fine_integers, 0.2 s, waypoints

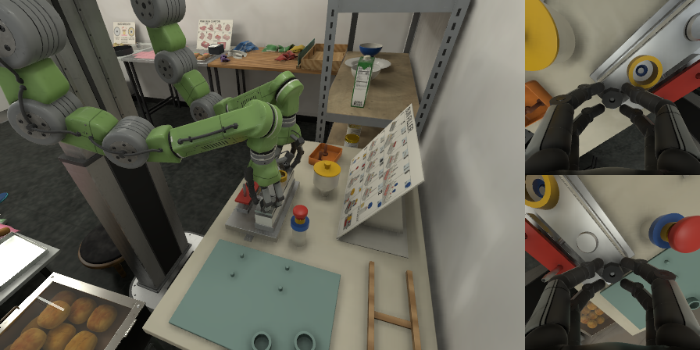R 480 -44 121, 0 0 -100, 80 -61 0, 24, tips 18 -20 146, 18 20 147, -18 19 147, -18 -20 147. L 480 152 121, 0 0 -100, -69 -73 0, 23, tips 19 20 147, 18 -19 146, -18 -19 147, -18 19 146. Camera 682 -530 633, -31 72 -62, 93 35 -5
47991,-4376,12132,28150,13946,-33,2353,1828,-1970,14646,1842,1983,14660,-1842,1938,14675,-1842,-1955,14688,47979,15229,12057,-29193,11581,26,2319,1858,1993,14664,1842,-1925,14648,-1842,-1922,14656,-1842,1899,14629

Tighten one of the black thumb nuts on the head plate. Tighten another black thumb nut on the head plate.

47979,-4340,12097,28176,13896,-30,1469,1828,-1470,14646,1842,1483,14661,-1842,1438,14675,-1842,-1355,14688,47966,15234,12038,-29174,11634,32,1438,1858,1493,14664,1842,-1425,14648,-1842,-1422,14656,-1842,1499,14629
